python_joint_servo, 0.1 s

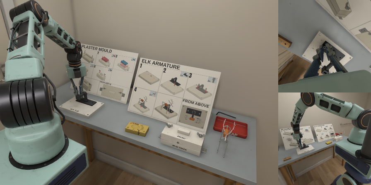R joints -51 62 -27 72 29 53 143, 523 364 50, 0 0 -100, 83 -55 0, 10. Torso joints 418. Camera -207 -438 636, 77 43 -48, 50 -87 2
arm.servo_j([-0.897, 1.079, -0.463, 1.251, 0.512, 0.931, 2.497])
arm.gripper.move(0.010)
torso.move(0.418)

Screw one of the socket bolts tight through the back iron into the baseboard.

arm.servo_j([-0.879, 1.071, -0.432, 1.252, 0.477, 0.922, 2.365])
arm.gripper.move(0.023)
